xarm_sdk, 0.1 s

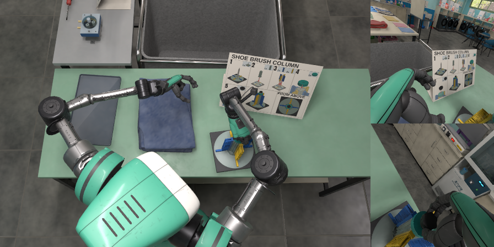R 479 -119 232, 0 0 -100, -50 -87 0, 28, tips 17 26 124, 24 70 125, 6 68 125, -10 43 56, -22 42 51. L 515 143 291, 13 -76 -63, -99 -17 0, 60, tips 15 -9 124, 24 -84 125, 6 -84 125, -10 -40 66, -22 -39 60. Base. Camera -36 -137 1531, 32 17 -93, 50 -86 1
right.set_servo_cartesian([479.3, -119.0, 232.0, -179.9, -0.1, -29.9])
right.set_gripper_position(249)
right.move_thumb(17.3, 25.8, 124.2)
right.move_index(23.9, 70.2, 125.4)
right.move_middle(5.9, 67.5, 124.8)
right.move_ring(-10.1, 43.2, 55.6)
right.move_little(-21.9, 41.8, 50.5)
left.set_servo_cartesian([515.4, 143.3, 291.1, 179.9, -50.8, -80.4])
left.set_gripper_position(531)
left.move_thumb(14.7, -9.1, 124.2)
left.move_index(23.8, -84.0, 125.4)
left.move_middle(6.0, -84.2, 125.4)
left.move_ring(-9.7, -40.4, 65.8)
left.move_little(-21.5, -38.7, 59.9)
base.move(0.0, 0.0, 0.0)

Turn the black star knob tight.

right.set_servo_cartesian([478.6, -119.4, 233.1, -179.9, -0.1, -28.6])
right.set_gripper_position(140)
right.move_thumb(17.8, 25.2, 124.2)
right.move_index(23.9, 71.2, 125.4)
right.move_ring(-10.3, 43.5, 55.5)
right.move_little(-21.4, 41.8, 50.5)
left.set_servo_cartesian([514.8, 143.1, 291.4, 179.9, -50.8, -80.4])
left.set_gripper_position(539)
left.move_thumb(15.0, -8.5, 124.6)
left.move_middle(6.0, -85.0, 125.6)
left.move_little(-21.4, -38.6, 59.9)
base.move(-0.1, 0.0, 0.0)
